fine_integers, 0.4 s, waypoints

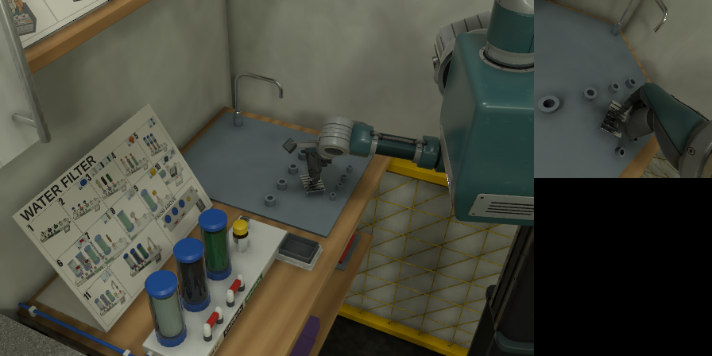R 315 -407 47, 1 0 -100, 31 -95 0, 5, tips 15 32 124, 16 60 126, 6 44 74, -10 40 66, -21 39 60. Base. Camera 282 708 962, 10 -76 -64, -99 -12 -2
31506,-40708,4712,31008,4986,231,477,1533,3202,12412,1572,6004,12555,625,4354,7443,-971,4044,6585,-2148,3893,5996,0,0,0

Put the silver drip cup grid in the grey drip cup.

31485,-40707,4201,31047,5118,114,0,1541,3759,12413,1696,5214,12567,601,4363,7424,-975,4012,6540,-2122,3965,5955,-30,4,-11
